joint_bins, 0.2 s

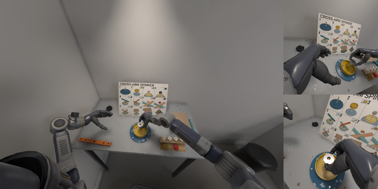R joints 26 46 -81 84 51 -47 37, 485 82 106, -22 46 -86, 91 42 0, 18, tips 16 24 124, 16 69 125, 6 45 63, -10 43 56, -22 41 51. L joints 77 16 -35 100 71 -93 0, 425 282 191, 8 -81 -59, -100 -10 0, 88, tips 15 5 124, 21 -98 125, 4 -98 125, -13 -99 121, -28 -99 105. Torso joints 660. Base. Camera 117 15 710, 75 12 -65, 16 -99 0

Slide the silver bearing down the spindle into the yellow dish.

126 126 127 122 128 131 125 7 128 128 128 128 128 128 128 128 128 128 128 128 128 128 128 128 128 128 128 128 128 128 235 128 128 128 128 128 128 128 128 128 128 128 128 128 128 128 128 128 128 128
